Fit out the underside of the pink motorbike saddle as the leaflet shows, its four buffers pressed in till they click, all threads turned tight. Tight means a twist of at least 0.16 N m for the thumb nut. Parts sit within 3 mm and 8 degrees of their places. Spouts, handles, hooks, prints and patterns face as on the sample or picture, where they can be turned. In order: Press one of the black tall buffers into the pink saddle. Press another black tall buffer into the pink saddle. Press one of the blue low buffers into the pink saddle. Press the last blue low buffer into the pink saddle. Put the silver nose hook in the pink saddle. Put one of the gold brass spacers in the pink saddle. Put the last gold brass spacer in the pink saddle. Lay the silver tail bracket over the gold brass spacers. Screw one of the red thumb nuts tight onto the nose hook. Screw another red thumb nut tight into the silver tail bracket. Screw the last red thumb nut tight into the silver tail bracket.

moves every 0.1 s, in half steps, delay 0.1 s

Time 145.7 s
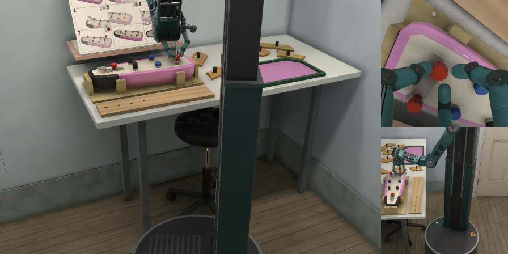C530 R481653672501600501411501455028t500472653i517510650m483510651e478605599

R510502529t500508498
hold
R500500513t500505499i501500500
Rm502499500
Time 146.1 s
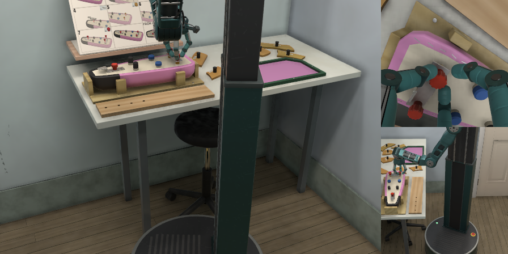C530 R483654673500600499411500455025t500480651i517510651m480511652e478604602

Rt500504499m503498500
R507500510m504498499
R517504512t500503498
R529504519t500502498m505497498
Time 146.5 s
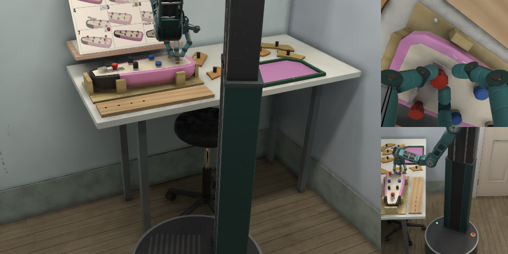C530 R484654674500600499411500455025t500482651i518510651m479512653e479604602

R531502527t500500499m507496498
R494502528t500498501m509495497
R451500526t500497502
R449498509t500497501i497498499m501500499
